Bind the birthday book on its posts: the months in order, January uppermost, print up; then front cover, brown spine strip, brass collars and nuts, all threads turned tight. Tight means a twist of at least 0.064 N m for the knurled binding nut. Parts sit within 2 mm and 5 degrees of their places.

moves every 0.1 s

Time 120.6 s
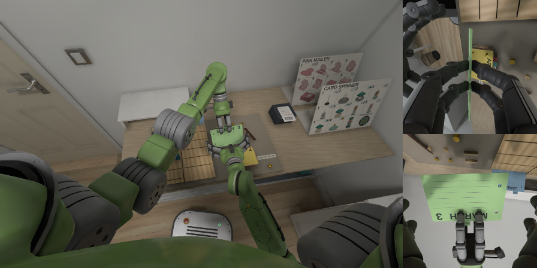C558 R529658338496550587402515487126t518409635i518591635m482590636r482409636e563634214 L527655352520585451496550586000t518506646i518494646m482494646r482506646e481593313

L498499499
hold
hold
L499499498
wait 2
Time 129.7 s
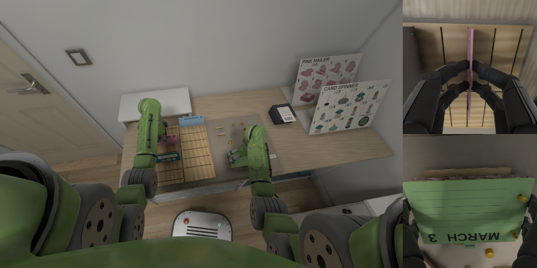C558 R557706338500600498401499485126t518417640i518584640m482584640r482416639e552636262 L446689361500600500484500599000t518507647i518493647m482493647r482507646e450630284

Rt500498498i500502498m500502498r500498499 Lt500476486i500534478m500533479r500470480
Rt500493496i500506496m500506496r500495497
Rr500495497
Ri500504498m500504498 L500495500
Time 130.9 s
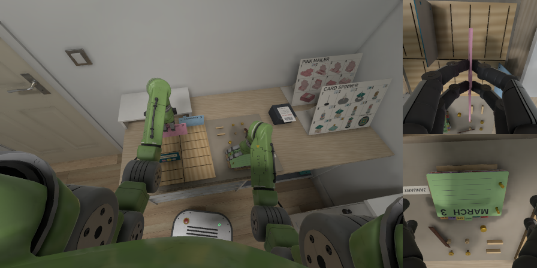C558 R555689337500599510401501484126t518409635i518590636m482591636r482409636e551636254 L462663363500600500484500599000t518506647i518494647m482494646r482506646e455620288

R493479491519499500500 L549476497493501497500
R492480492519499500500e499503475 L552485494490501495500e517467517
R490480493519499500500e499502457 L554492492488502494500e517467518
R488480494520499500500e500499456 L554497490487502494500e518472519
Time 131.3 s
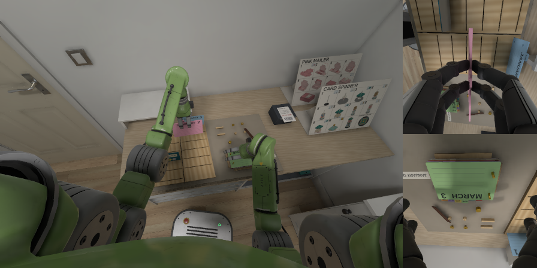C558 R552681335500593536402506484126t518409635i518590636m482591636r482409636e550638237 L483656361505599487486513598000t518506647i518494647m482495646r482506646e462608295

R486480495521499500500e502497457 L555499490486502493500
R483479497520499501500e504497463 L554499489486502493500
R480479498520499501500 L554499490487502493500
R478479501520499501500 L553501490487501494500
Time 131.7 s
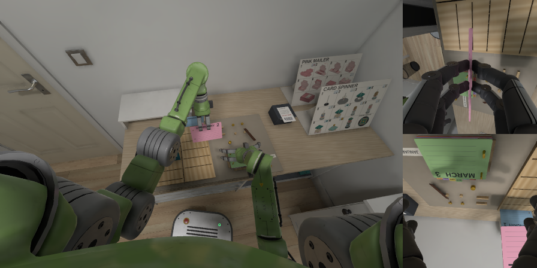C558 R545672335499580560402510485126t518409635i518590636m482591636r482409636e552636221 L506656356512594468491533594000t518506647i518494647m482495646r482506646e471599304

R475479503520499500500 L553502490487501494500
R473479505519499500500 L547502491489501494500
R471479506519498500500e511498494 L534501494492501495500e517496516
R473481505517498501500e511498497 L519501496495500496500e510502510
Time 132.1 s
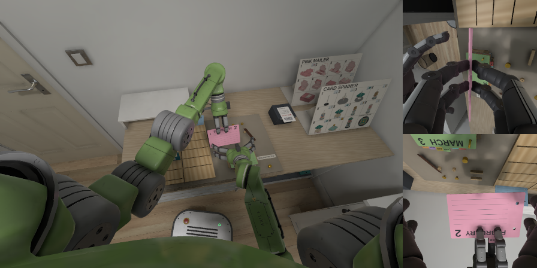C558 R535663337498561579402514487126t518409635i518590636m482591636r482409636e559635215 L525656352518586453495548587000t518506647i518494647m482495646r482506646e480593312

R479486503513499501500e513500500 L507500498498500498500
R486491501509500500500e508500501
Re503501501
R498499499
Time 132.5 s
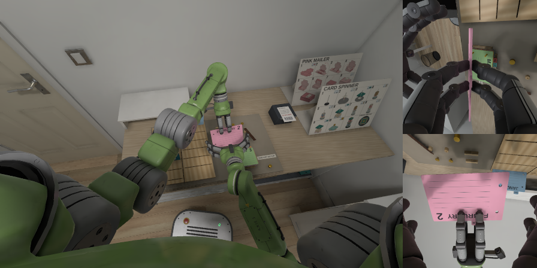C558 R529658339497550586402515488126t518409635i518590636m482591636r482409636e563634215 L527656352519585451496550586000t518506647i518494647m482495646r482506646e482593313

L499500499
hold
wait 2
R498500498 L498499499
hold
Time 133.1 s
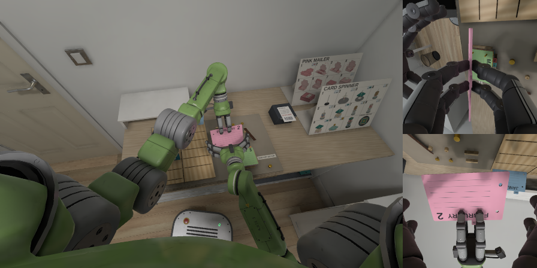C558 R529658338497550587402515488126t518409635i518590636m482591636r482409636e563634215 L527656352519585451496550586000t518506647i518494647m482495646r482506646e481593313

hold
hold
R500502504
R501506511499499500500
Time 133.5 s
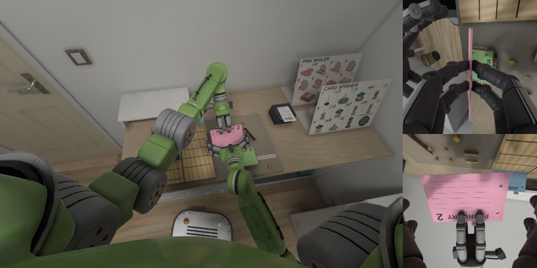C558 R529659340497550586402515488126t518409635i518590636m482591636r482409636e563634215 L527656352519585451496550586000t518506647i518494647m482495646r482506646e481593313

R502511520498499500500
R503514526498499500500
R502512524
R501508516499499500500 Li500533478m500531480r500470480
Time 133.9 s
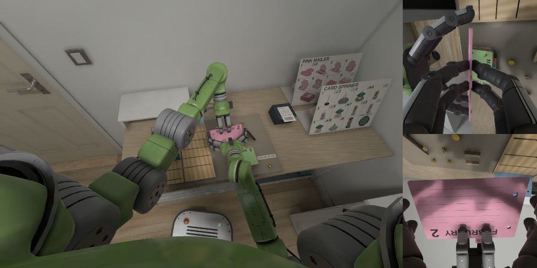C558 R530664349496552585402515486126t518409635i518590636m482591636r482409636e557637222 L527656352519585451496550586000t518506647i518494647m482495646r482506646e481593313

R500504507
R500501501
hold
Rt500502502i500497502m500497502r500503502
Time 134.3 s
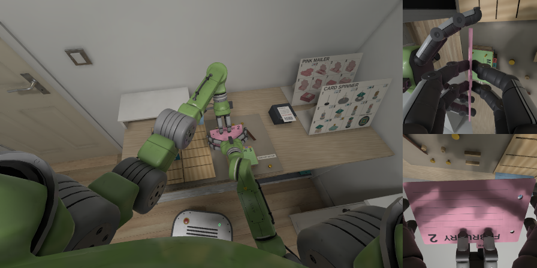C558 R530665350495553585402515485126t518409635i518590636m482591636r482410636e556638224 L527656352519585451496550586000t518506647i518494647m482494646r482506646e481593313

Rt500508506i500492506m500492506r500508506
Rt500512508i500488508m500488508r500512508
Rt500503501i500495502m500495502r500504502
Rt500508503i500485506m500485506r500515506
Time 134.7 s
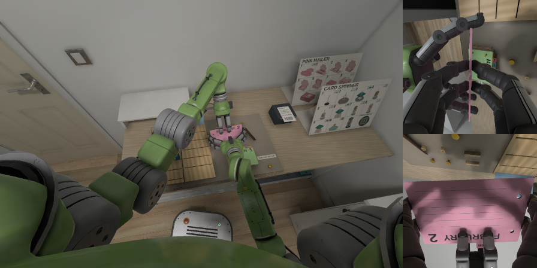C558 R530665350495553585402515485126t518416640i518584640m482584640r482416640e556638223 L527656352519585451496550586000t518506647i518494647m482494646r482506646e481593313

Rt500517506i500471509m500470509r500529509
Rt500523508i500463510m500463510r500538510
Ri500464509
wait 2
Lt500482490i500526484m500524486r500476486
Lt500494497i500510496m500509496r500491496
Lt500501500i500499500m500499500r500501500
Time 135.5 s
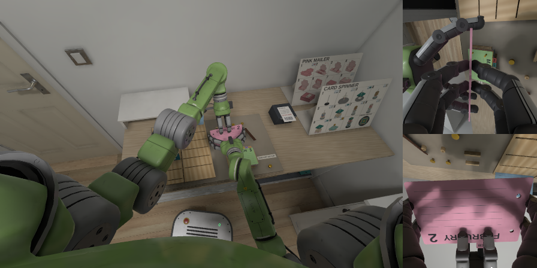C558 R530665350495553585402515485126t518419642i518581641m482581641r482419641e556638223 L527656352519585451496550586000t518508647i518493647m482493646r482508646e481593313

Lt500501500i500499500m500499500r500501500
Lt500501500i500498500m500499500r500501500
Lt500502499i500498499m500498499r500501499
Lt500505499i500494499m500494499r500505499
Lt500508500i500492500m500492500r500509500
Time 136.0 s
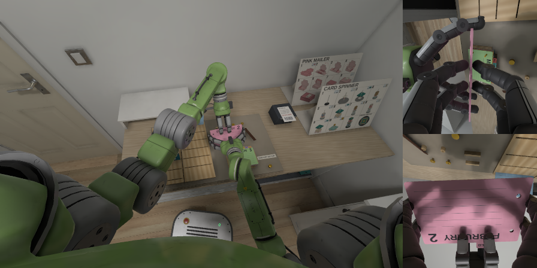C558 R530665350495553585402515485126t518419642i518581641m482581641r482419641e556638223 L527656352519585451496550586007t518512646i518489646m482489646r482512645e481593313

Lt500506500i500494500
Lt500502500r500503501
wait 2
R499500499 L499498499
R500502498 L497492503
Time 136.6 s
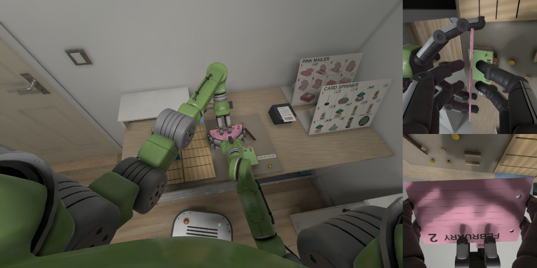C558 R530665350495553585402515485126t518419642i518581641m482581641r482419641e556638224 L527656352519585451496550586016t518516646i518484646m482484646r482516646e481593313

R501505496e500499500 L495485508e499492507
R502509493e501499495 L489478518502500501500e497489511
R503512491498500499500e501499494 L482478525505499502500
R508513491493500499500e497500499 L473492529510499504500
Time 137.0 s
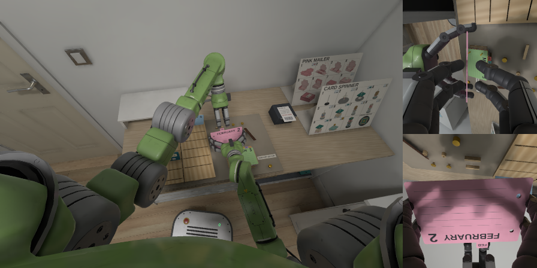C558 R531669348495554584402515485126t518419642i518581641m482581641r482419641e556637222 L523648359518587454495547588016t518516646i518484646m482484646r482516646e480589317

R512513493487501500500 L466511529515498505500
R515512494483501500500 L463523527517498506500
R515511494481501499500 L462525528518498507500
R515511494481501499500 L462525528518498507500
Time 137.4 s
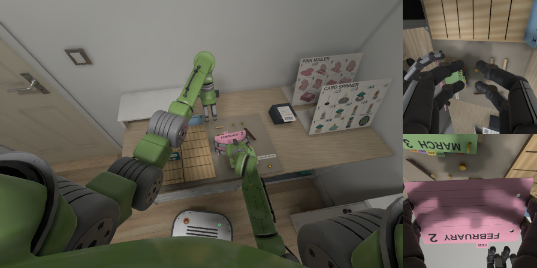C558 R537674345496570571402512483126t518419642i518581641m482581641r482419641e553637225 L509655372512596474490527596016t518516646i518484646m482484646r482516646e475599315

R515511495481502500500 L463525528518497507500
R516512495481502500500 L463525528518497507500
R516512495481501499500 L463526529518498507500
R516512495481501499500 L465527528515499506500
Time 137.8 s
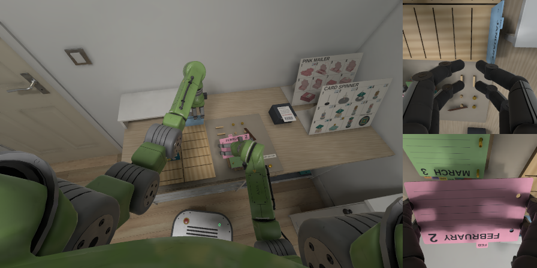C558 R544680343498586550402508482126t518419642i518581641m482581641r482419641e551637235 L493666385503600498485502599016t518516646i518484646m482484646r482516646e469610312

R515512495481502499500 L468527526512499505500
R515512495480502499500 L475522520508499503500
R516512495480501500500 L484516513
R516513494481501500500 L493508506
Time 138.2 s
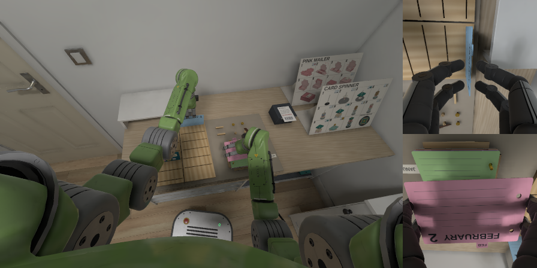C558 R550686340499597525402504482126t518419642i518581641m482581641r482419641e550636248 L483675394499600509484491598016t518516646i518484646m482484646r482516646e466613312

R516516494482501500500
R513521495484501499500
R511524496487501499500
R506521497492501499500
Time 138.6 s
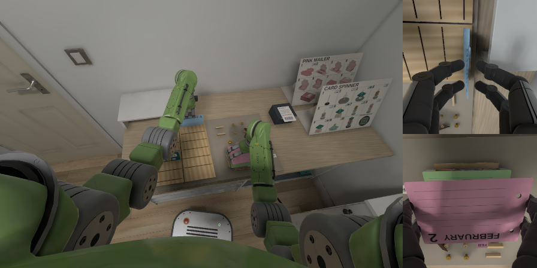C558 R556694338500600503401500483126t518419642i518581641m482581641r482419641e551634259 L482676394499600509484491598016t518516646i518484646m482484646r482516646e466614312

R502515498 L499499499
R500507499
R500502499500500500500
hold
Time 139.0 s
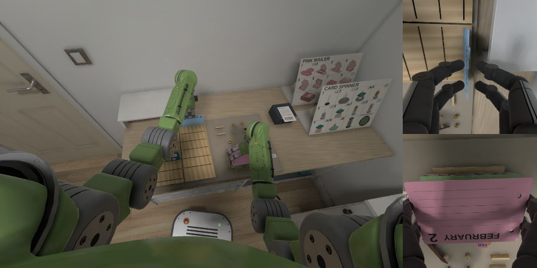C558 R557698338500600500401500484126t518419642i518581641m482581641r482419641e552634261 L482676394499600509484491598016t518516646i518484646m482484646r482516646e466614312

hold
hold
hold
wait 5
R500503499499500500500 L500505499
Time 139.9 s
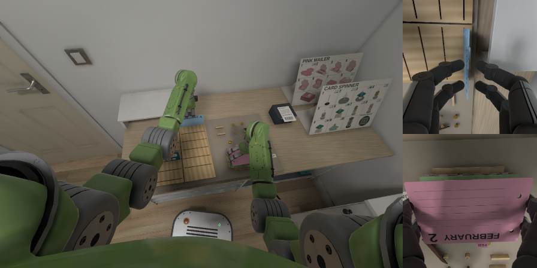C558 R557698338500600500401500484126t518419642i518581641m482581641r482419641e551634261 L482676394499600509484491598016t518516646i518484646m482484646r482516646e466614313

R500507499498501500500t500519506i500468509m500466509r500534509 L500512499
R500509499t500517506i500471509m500469509r500531509 L500521500
R500508499t500515505i500473508m500472509r500529509 L500526500t500498500i500503500m500502500r500497500
R500507499t500514505i500475508m500474508r500527508 L500524500t500495500i500505500m500504500r500495500
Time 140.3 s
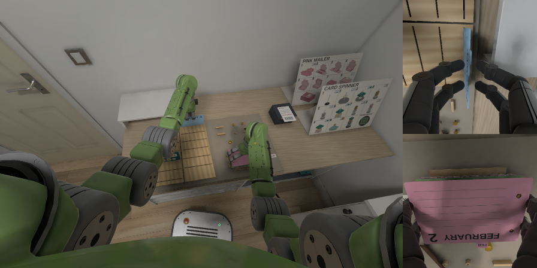C558 R557702338500600498401499485126t518419641i518581641m482581641r482419641e552635262 L482683394499600509484491598015t518515646i518485646m482484646r482516647e466614313

R499506499t500513505i500477508m500475508r500525508 L499516499m500504500e501494504
R499506499e500501502 L499507499t500495500i500505500m500505500r500495500e501494503
R500505499t500511504i500481506m500480507r500520507e500502502 Lt500495500i500505500m500505500r500495500e501496502
Rt500504502i500494503m500493503r500507503e500502502 Lt500495500i500505500m500505500r500495500
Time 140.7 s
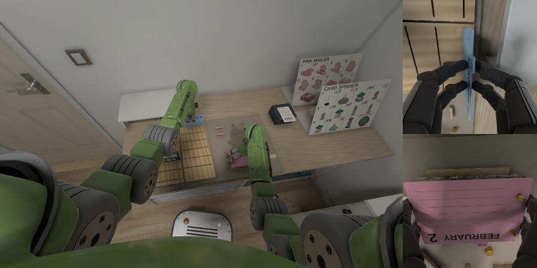C558 R557705338500600498401499485126t518419641i518581641m482582641r482418641e552636262 L482689395499600509484491598002t518509646i518490647m482490647r482510647e466613314

Rt500499500i500501500m500501500r500499500 Lt500495500i500499500m500505500r500495500
Rt500499499i500501499m500501499r500499499 Lt500499499i500502499m500501499r500499499
Rt500499499i500501499m500501499r500499499 Lt500491496i500515493m500513494r500488494
Rt500498499i500501499m500501499r500499499 Lt500483490i500527485m500525485r500477486
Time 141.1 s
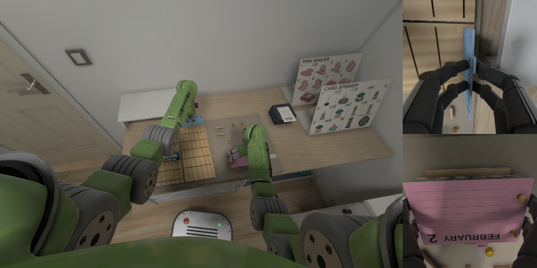C558 R557705338500600498401499485126t518416640i518584640m482584639r482415639e552636262 L482689395499600509484491598000t518506646i518492646m482492646r482506646e466613314

Rt500496497i500503497m500504497r500497498 Lt500478486i500533479m500532479r500469480
Ri500503497 Lm500531481r500470481
Rt500496497i500504498m500503498r500497498 Lt500479487i500531480m500530481
Rt500497498i500504498m500502499r500497498
Rt500497499m500502499r500497499
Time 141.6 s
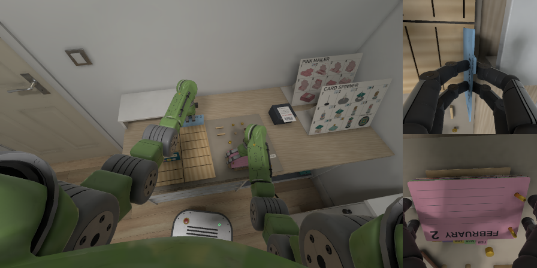C558 R557705338500600498401499485126t518411636i518589636m482589637r482411636e552636262 L482689395499600509484491598000t518505646i518493646m482493645r482505645e466613314

Ri500502499m500502499
R499498499m500502499r500499499 L500497499
R499491499 L500489499
R499481499 L502479499
R498467497504499500500r500499500 L510466500
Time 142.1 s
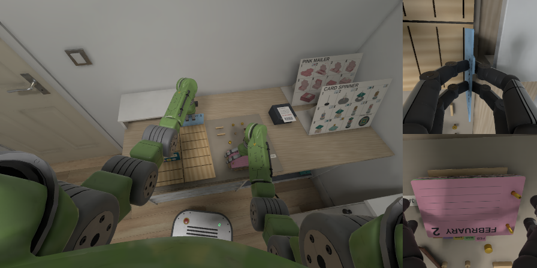C558 R556702338500600498401499485126t518409636i518591636m482590636r482410635e552635261 L483685395499600509484490598000t518505645i518493646m482493645r482505645e466613313

R497459495509499500500 L519457500
R495464492514499500500 L530453501
R494472491517499500500 L538456500
R493478491518499500500 L541459498498500500500e522475512
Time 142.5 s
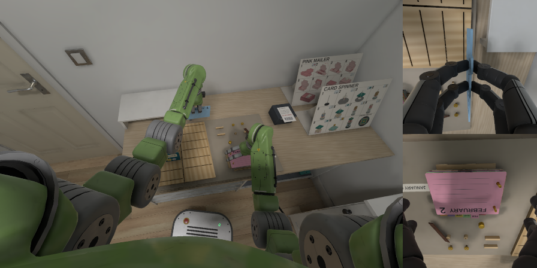C558 R555688336500599515401502483126t518409636i518591636m482590636r482409636e551636250 L494667396499600510484490598000t518505645i518493646m482493645r482505645e472607315

R492480492519499501500 L541463492495501499500
R490481493519499501500 L537474477490501496500
R489480494519499500500 L531485463485502494500
R486480494519499500500 L525496454482502493500
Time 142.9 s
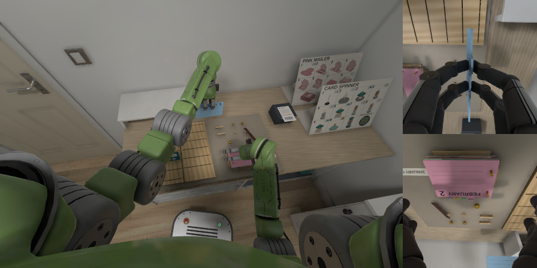C558 R551679334499591541402506483126t518409636i518591636m482590636r482409636e550636233 L509656387503600498485503599000t518505645i518493646m482493645r482505645e478598317

R483479496520499500500 L522498452481502492500
R480479498520499500500 L521500451480503492500
R479479500520499501500 L521501452480503492500
R476479502519499501500 L522502452481502492500
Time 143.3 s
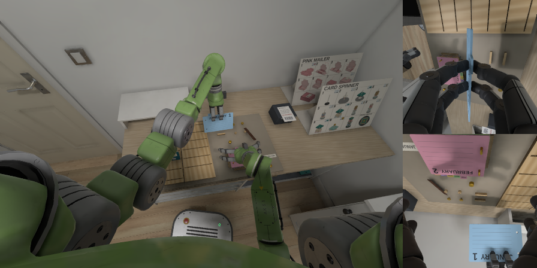C558 R544670334498577564402511484126t518409636i518591636m482590636r482409636e553635219 L519655368512595472491529595000t518505645i518493646m482493645r482505645e480595315

R474479504519499501500 L521501454482502493500
R472479506519499500500 L516501463485502494500
R472480506519499500500 L510500475489501496500
R477484504515499501500 L504501487
